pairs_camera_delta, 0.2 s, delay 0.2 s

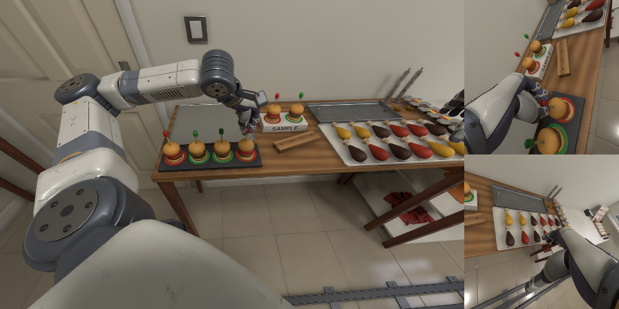R 460 -68 332, 0 68 73, 61 -58 54, 96, tips 15 -12 123, 21 106 124, 4 106 125, -13 107 122, -28 104 102. L 50 -82 522, 0 68 73, -66 55 -51, 8, tips 15 -33 124, 24 -56 126, 6 -57 125, -10 -42 57, -22 -42 52. Base. Head 38 47. Camera 460, 0 -68 -73

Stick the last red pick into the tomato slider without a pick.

R: position x=+0 y=+0 z=+0 | L: position x=+0 y=-1 z=-2 grip=+4 thumb thumb_x=+0 thumb_y=+3 thumb_z=+0 index index_x=+0 index_y=-3 index_z=+0 middle middle_x=+0 middle_y=-3 middle_z=+0 ring ring_x=+0 ring_y=+1 ring_z=+1 little little_x=+0 little_y=+0 little_z=+0
